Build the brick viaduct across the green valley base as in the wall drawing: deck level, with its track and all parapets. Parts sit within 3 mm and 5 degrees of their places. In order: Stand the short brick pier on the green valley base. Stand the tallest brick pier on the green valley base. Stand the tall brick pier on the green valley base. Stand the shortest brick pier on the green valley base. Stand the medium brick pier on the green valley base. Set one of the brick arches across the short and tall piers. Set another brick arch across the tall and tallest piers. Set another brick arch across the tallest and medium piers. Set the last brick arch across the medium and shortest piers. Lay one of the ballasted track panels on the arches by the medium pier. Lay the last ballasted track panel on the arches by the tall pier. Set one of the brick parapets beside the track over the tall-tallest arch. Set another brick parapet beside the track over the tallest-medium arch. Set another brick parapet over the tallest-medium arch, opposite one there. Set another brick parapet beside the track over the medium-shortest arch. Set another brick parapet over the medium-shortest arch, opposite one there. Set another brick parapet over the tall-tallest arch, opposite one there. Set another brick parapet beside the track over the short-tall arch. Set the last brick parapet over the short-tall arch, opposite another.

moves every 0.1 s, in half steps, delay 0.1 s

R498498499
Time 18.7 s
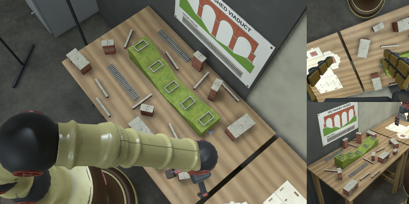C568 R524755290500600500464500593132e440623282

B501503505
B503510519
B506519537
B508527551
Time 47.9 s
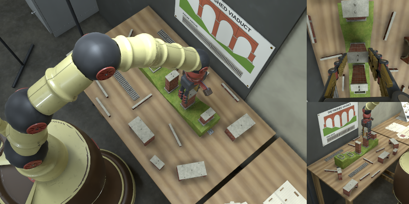C568 R530786378500600502421501438057e460648339

hold
hold
R497500500500500500511
hold
hold
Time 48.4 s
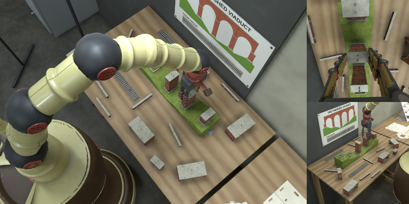C568 R530787378499600502421501438057e461648340

hold
hold
R499498499
hold
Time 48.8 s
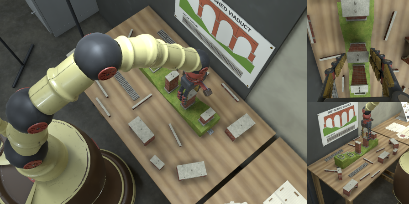C568 R530787378499600502421501438068e461648340

hold
R499486499
R499470499
R497446497
R495426494
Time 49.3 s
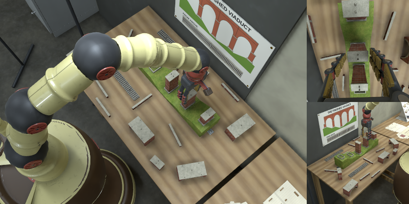C568 R530785378499600502421501438068e460647339

R490422483500498500476
R480436466
R469458445499496501500
R461478425499494501500
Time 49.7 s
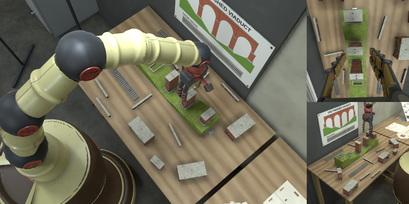C568 R528770374500600502422501438068e453639334

R453494413500494500500
R451506410499496499500
R452516411497496500500
R453528416499494501500
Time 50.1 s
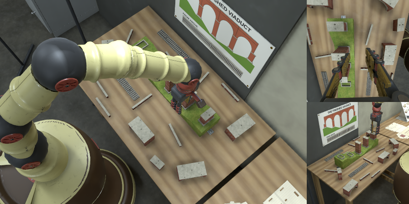C568 R519768357501600502424502435044e444632325

R454534417499494501500
R453538416497496500500
R454540417497496500500e501498475
R452542417497494500500e508502474
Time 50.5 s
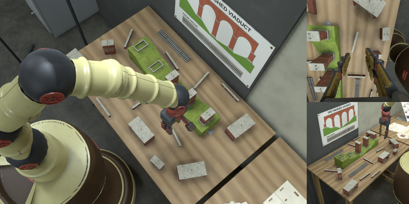C568 R510776338500600502427501432044e441630318

R454540417497494500500
R453542418497496500500
R458546427499496499500
R466550442499496499500
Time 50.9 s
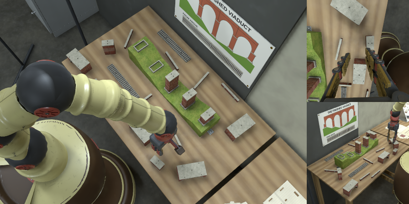C568 R500786320500600501430501429044e441631311

R476548459
R488542478
R493528493
R496510498
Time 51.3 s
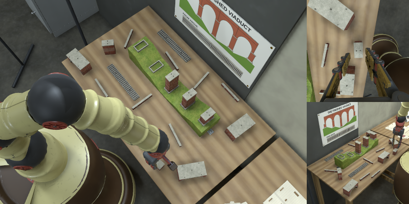C568 R495797310501600501431501428044e446635307

hold
hold
hold
R499512501
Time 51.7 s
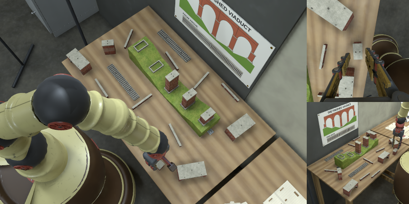C568 R495798310501600500431501428044e447636307

R499528501
R497540500
R500542500
R497534500
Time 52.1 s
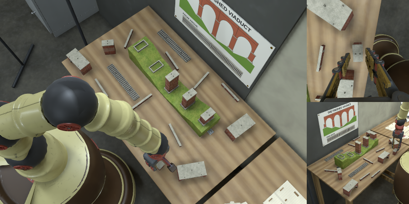C568 R495804310501600500431501428044e452640307

R497520500
R497506500
hold
hold
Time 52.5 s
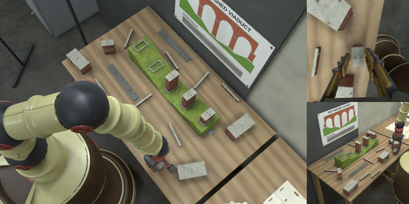C568 R495810310501600500431501428044e456644308

R497496500500500500478
hold
hold
hold
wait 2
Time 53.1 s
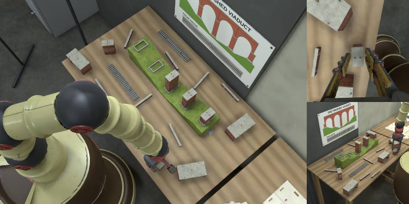C568 R495810310501600500431501428041e456644308

hold
hold
hold
hold
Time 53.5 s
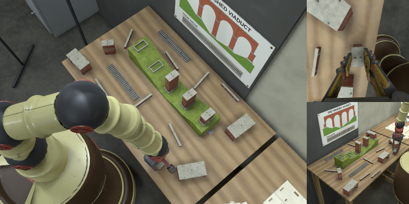C568 R495810310501600500431501428031e456644308

R499494501
R498480504
R497462511500504500500
R494440527500510500500
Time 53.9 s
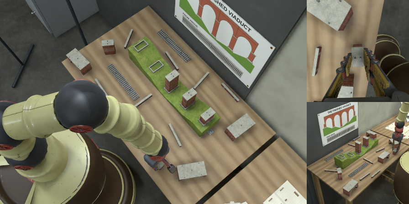C568 R495809311501600500431501428030e455643308

R492428542500514500500
R489424559500520500500
R488428573501526501500
R489442583501530501500
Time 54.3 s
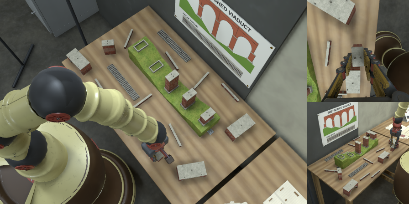C568 R494795319502600500423501436030e444634312

R490458590501534501500
R487474596501536501500
R487482601503536500500
R485488603504536502500
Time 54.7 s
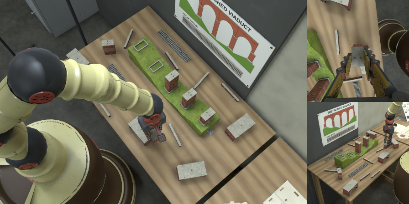C568 R491785338501600499410501456030e436629320

R485488603504538502500
R485488603503538500500
R487488604503538500500
R487490604503538500500
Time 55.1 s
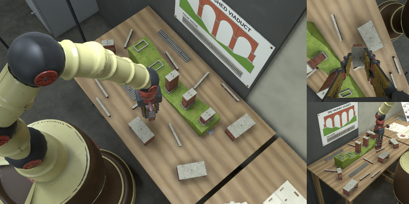C568 R488783361501600499401501483030e434630329

R485490603501538501500
R487490601503538500500
R487490601504538502500
R487488601504538502500
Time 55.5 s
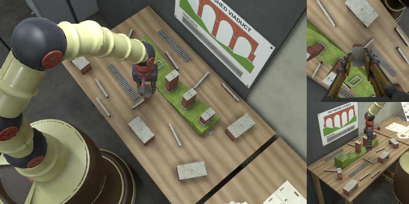C568 R485781384501600499401501511030e433632339

R488488603503538500500
R488490603503536500500
R487490601501536501500
R487488601503538500500
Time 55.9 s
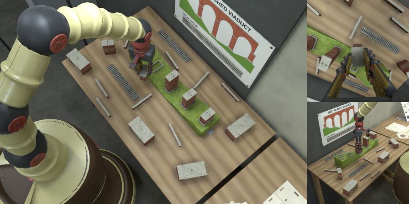C568 R482779406501600499408501538030e433636350

R488488600503538500500
R488490600503538500500
R490492599503536500500
R489502589503532500500
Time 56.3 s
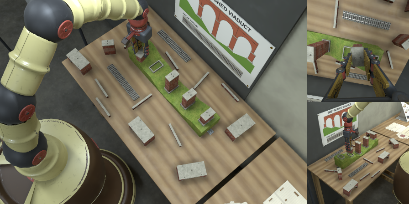C568 R479777429501600500422501563030e433641362

R489510575503528500500
R492518548503520500500
R496516525503510500500
R500510506
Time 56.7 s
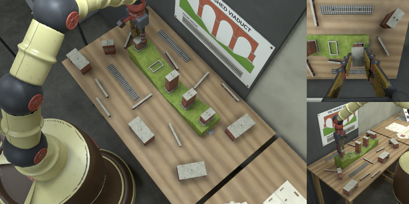C568 R477780445500600500437500578030e433648372

hold
R499496496500500500500
hold
R499498499
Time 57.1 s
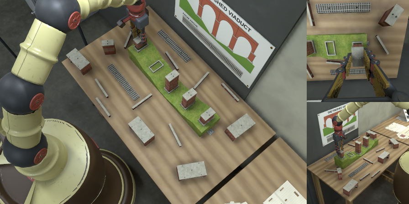C568 R477781446500600500438500579030e434649373

R500504497
R499508496
R499510496
R500508497
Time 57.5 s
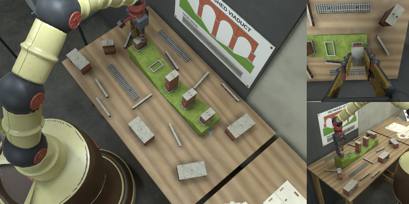C568 R477783446500600500438500578030e434650373

R500508497
R500508497
R500508497
R500504497
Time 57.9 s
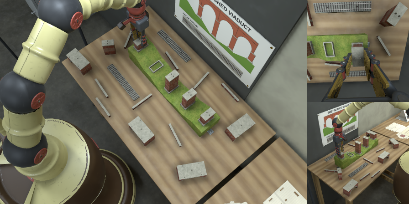C568 R477786446500600500438500578030e434652374

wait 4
R499498496
hold
hold
R499498496500500500511
hold
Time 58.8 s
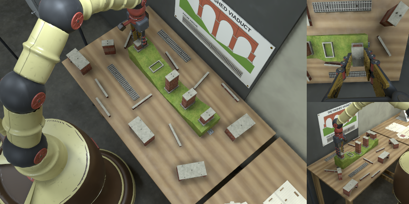C568 R477787446500600500438500579030e435652374

hold
hold
R500496497
hold
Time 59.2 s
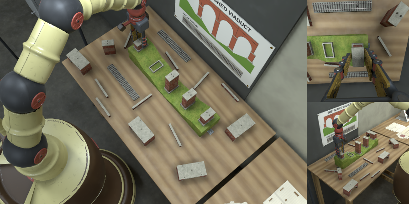C568 R477787446500600500438500579041e435652374

R500486497
R500472497
R497452497500502500500
R493436498500504500500
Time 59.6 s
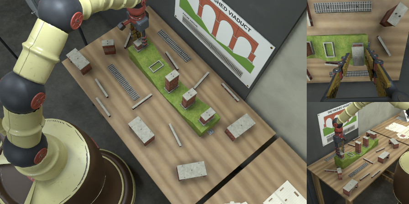C568 R477785446500600500438500578042e434651374

R480436502500508500503
R463450504500514500500
R444470507499522501500
R432488511500528500500
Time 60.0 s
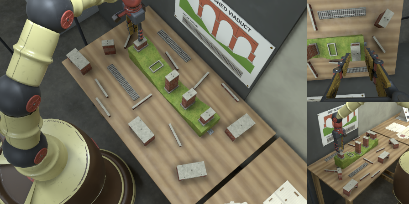C568 R472773447500600500443500582042e430644370

R423506513500532500500
R422518512501532501500
R422526512501532501500
R422534512500532500500
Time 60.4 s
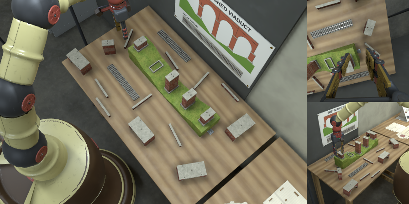C568 R456774450501600500463500593045e422643371

R426540511500530500500
R434544508501526501500
R452540506501520501500
R470532503501512501500
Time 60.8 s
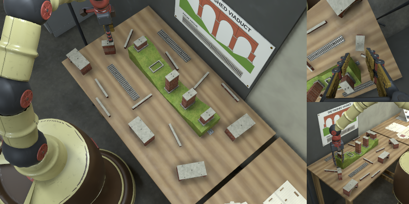C568 R440783453501600500485500599045e416646376

R486520499501506501500
hold
hold
hold
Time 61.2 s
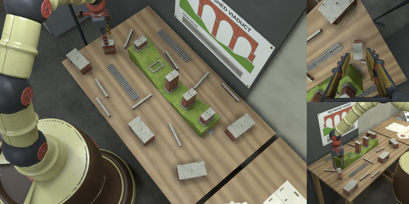C568 R436788454500600500491500600045e415648378

hold
R497512497
R497528497
R499540496
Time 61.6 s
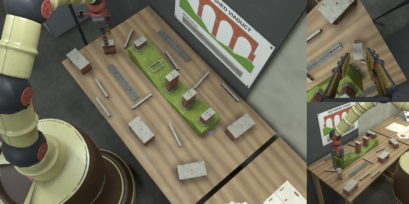C568 R436789454500600501491500600045e415649378

R500540500
R500532497
R500520497
R500506497
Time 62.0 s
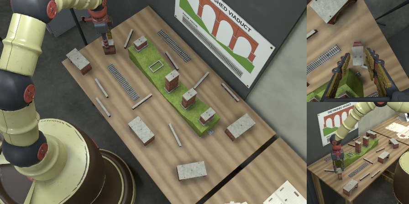C568 R436798454500600500491500600045e416654382

R499500496
hold
R499496496500500500477
R500496497
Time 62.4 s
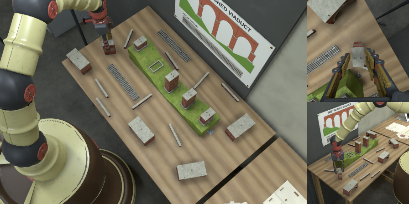C568 R436800453500600500491500600045e416655383

hold
hold
hold
hold
hold
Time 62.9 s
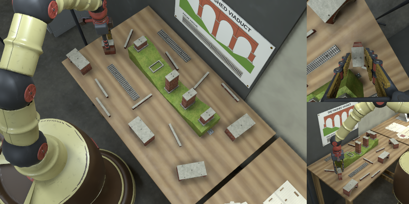C568 R436800454500600500491500600035e416655383

hold
hold
hold
R500494497
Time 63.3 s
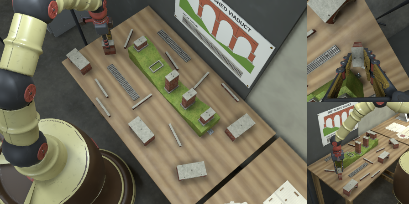C568 R436800454500600500491500600031e416655383

R503480494500498500500
R509458492
R522434485500494500500
R534416480500490500500
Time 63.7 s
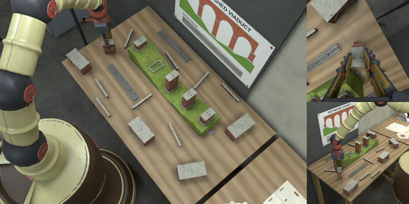C568 R437796453500600500490500600031e416652381

R542406475500488500500
R548404473500486500500
R552404471500486500500
R554408470497484500500
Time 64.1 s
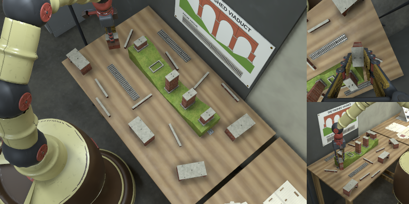C568 R446778448500600501482499598031e418642370

R560418467497482500500
R567432464499482499500
R578454458500478500500
R586476452500476500500
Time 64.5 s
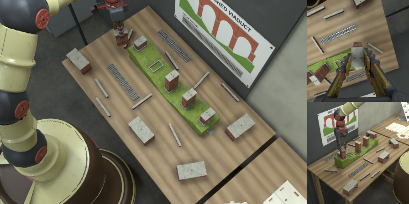C568 R459761441500600501469499595031e421635361

R587504450499476499500
R584524453499476499500
R576548458499478499500
R570562461500480497500
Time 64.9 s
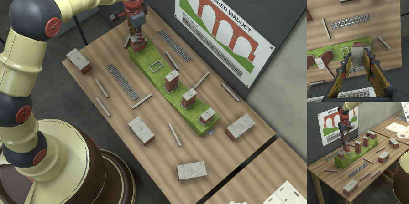C568 R478761432499600500452499588031e429635358

R560570465500482497500
R551566470501484499500
R536554478501490499500
R522538485500494497500
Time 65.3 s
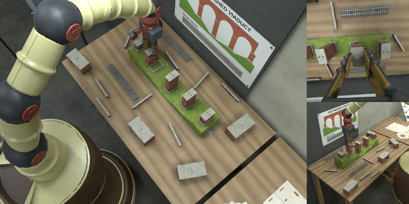C568 R492776425499600500441500580031e439643360

R509516492
hold
hold
hold
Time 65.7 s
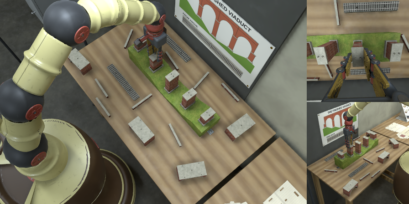C568 R495781423501600500439500579031e441645361

R500504497
R500512497
R500512497
R500508497501500501500
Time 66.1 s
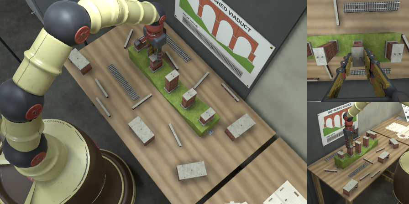C568 R495783423501600500439500579031e442646362

R499506499
R497508497
R500508497
R500506497
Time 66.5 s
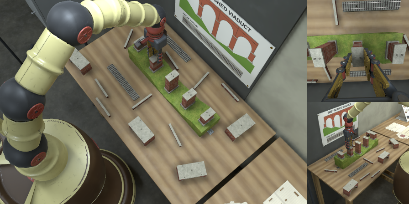C568 R495786423500600500439500579031e443648362

R499502499
hold
hold
hold
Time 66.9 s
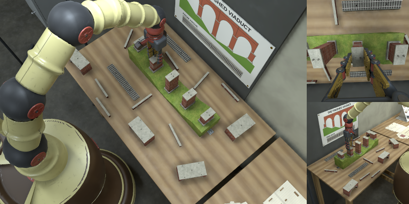C568 R495787424500600500439500579031e443648363

R499500496500500500511
hold
hold
hold
hold
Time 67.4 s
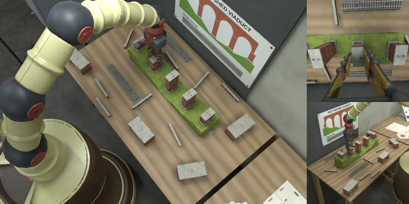C568 R495787424501600500439500579031e443648363

R500496497
hold
hold
R500486497
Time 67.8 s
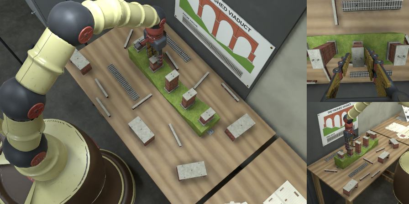C568 R495787423500600500439500579042e443648363

R500468497
R502446496
R503424492
R516420482500500500528
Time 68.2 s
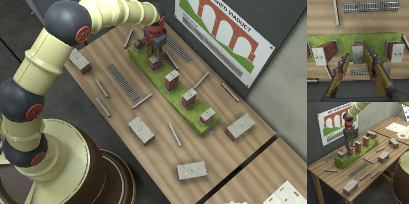C568 R495781423500600500439500579042e441645361

R534436469
R555462453
R572480440
R581492432500502500500
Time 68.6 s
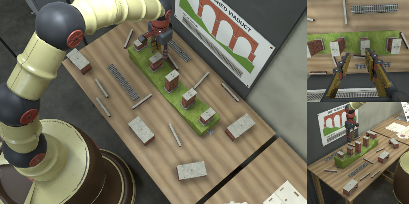C568 R502768417501600500438500579042e441640354

R583496428
R581498426500502500500
R580498427
R583496428
